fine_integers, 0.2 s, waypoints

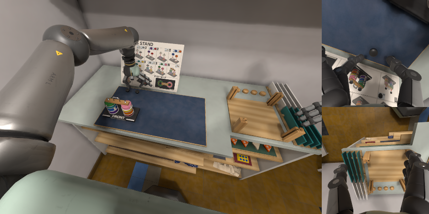R 473 -505 240, 0 0 -100, 0 100 0, 126, tips 0 -75 145, 23 74 147, 0 74 147, -23 74 147. L 690 299 84, -3 -1 -100, -32 95 0, 50, tips 0 35 145, 23 -102 129, 0 -33 147, -23 -102 129. Base. Head 12 50. Camera 132 14 596, 63 13 -77, 20 -98 0
47325,-50460,23965,7,-31395,-18,12610,0,-7530,14509,2303,7363,14674,0,7363,14674,-2303,7363,14674,69047,29870,8392,5004,-30737,102,5038,0,3475,14529,2303,-10236,12898,0,-3333,14694,-2303,-10237,12901,0,0,0,2009,8728

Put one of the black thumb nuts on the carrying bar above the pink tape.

47267,-50441,23995,9,-31410,-18,12610,0,-7528,14510,2303,7360,14675,0,7361,14675,-2303,7360,14675,70394,29651,7388,3360,-31162,46,5030,0,3436,14498,2303,-10207,12926,0,-3255,14676,-2303,-10245,12892,2,-9,-3,1993,8730
